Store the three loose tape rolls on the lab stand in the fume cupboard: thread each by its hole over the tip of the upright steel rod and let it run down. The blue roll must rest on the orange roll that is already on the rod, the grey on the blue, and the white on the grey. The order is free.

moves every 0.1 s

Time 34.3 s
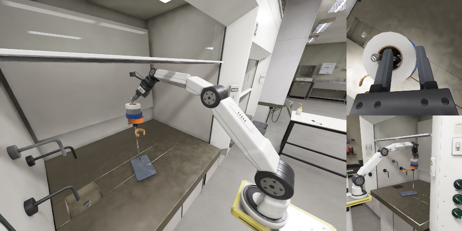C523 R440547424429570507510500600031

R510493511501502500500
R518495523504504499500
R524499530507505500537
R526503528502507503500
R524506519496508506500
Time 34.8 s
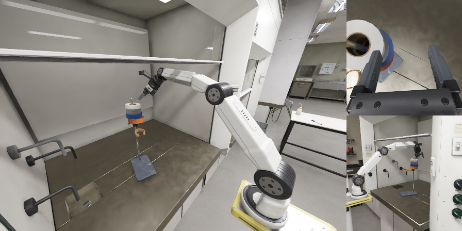C523 R451546436429568517519496598068

R520510510495505504500
R515511504
R508507501499499500500
R503503500500499500500
hold
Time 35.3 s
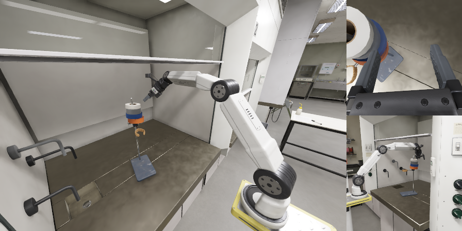C523 R457549438427567516521500598068

hold
hold
hold
hold
hold
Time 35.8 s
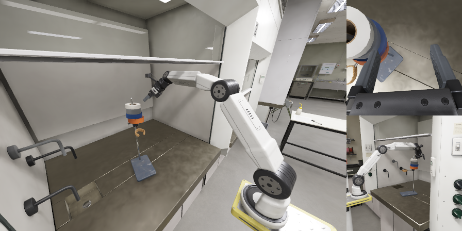C523 R457549438427567516521500598068

hold
hold
hold
hold
hold
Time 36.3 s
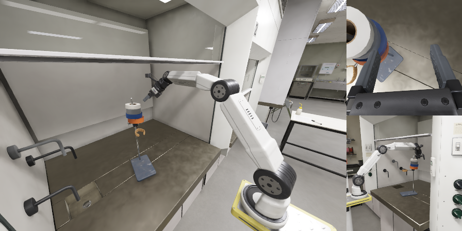C523 R457549438427567516521500598068

done
